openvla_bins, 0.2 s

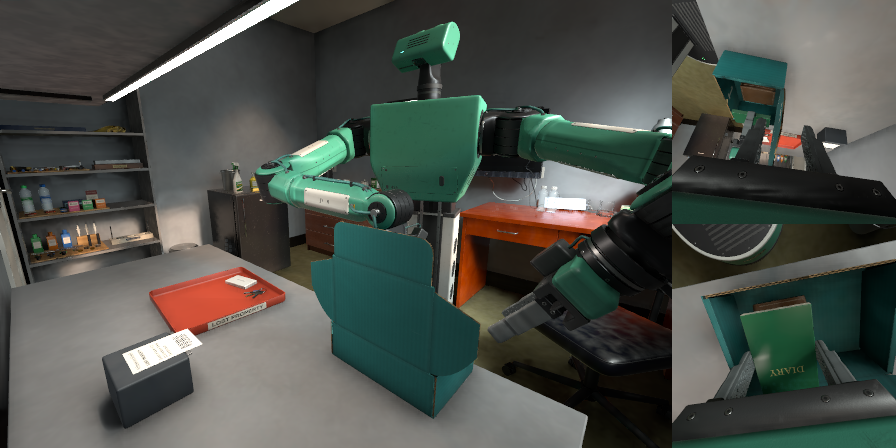R 103 174 630, 1 97 24, 71 16 -69, 74. L 217 124 387, -45 64 62, -70 18 -69, 44. Base. Camera 429, -2 -97 -23

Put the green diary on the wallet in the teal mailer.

128 135 130 128 128 128 142 128 128 128 128 128 128 103 128 128 128
